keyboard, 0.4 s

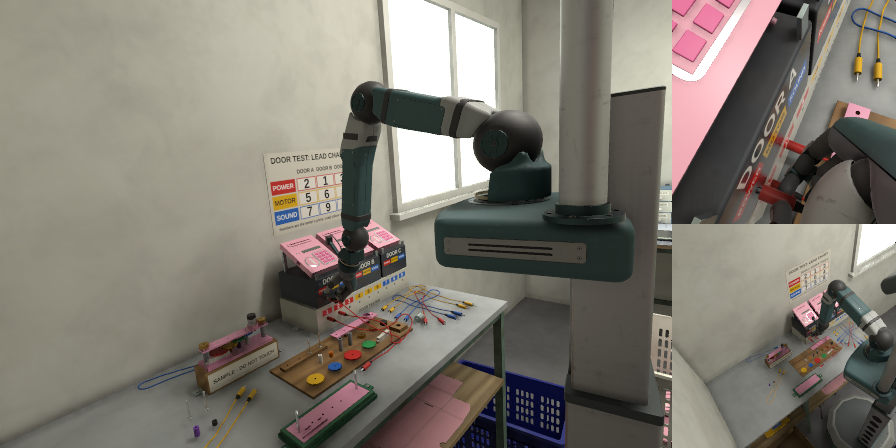R -68 422 1042, -74 67 -5, 53 64 56, 0, tips 17 36 106, 19 56 108, 7 45 63. Camera 527, -2 18 98, 99 10 0

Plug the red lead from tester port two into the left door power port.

> d2 f1 s2
